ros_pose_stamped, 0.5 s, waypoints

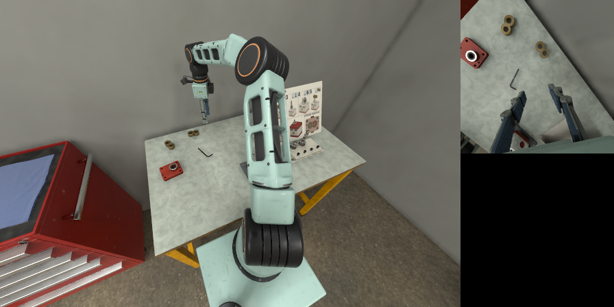R 645 -41 187, 2 -1 -100, 90 -43 2, 58. Base. Camera -9 105 662, 59 -25 -76, -39 -92 0
pose: {position: {x: 0.6448, y: -0.0410, z: 0.1870}, orientation: {x: 0.845, y: 0.535, z: 0.005, w: 0.011}}
gripper: {position: 0.0577}
base: {forward: 0.0000, left: 0.0000, turn_left: 0.000}

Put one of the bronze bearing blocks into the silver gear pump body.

pose: {position: {x: 0.7386, y: 0.0322, z: 0.0764}, orientation: {x: 0.770, y: 0.638, z: 0.011, w: 0.016}}
base: {forward: -0.0001, left: -0.0001, turn_left: 0.000}
